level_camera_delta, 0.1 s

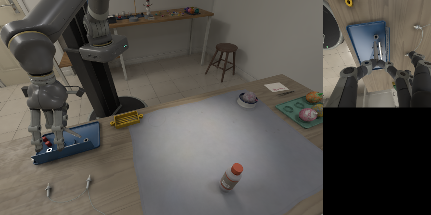R -377 399 348, -15 98 -12, 14 -10 -98, 0, tips 0 -13 175, 30 94 176, 0 10 178, -30 94 176. Base. Camera 1273, -2 68 73, 100 3 0

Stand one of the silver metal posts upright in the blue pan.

R506497500503511503499t500512494i500500500m500481491r500500500 B500500500
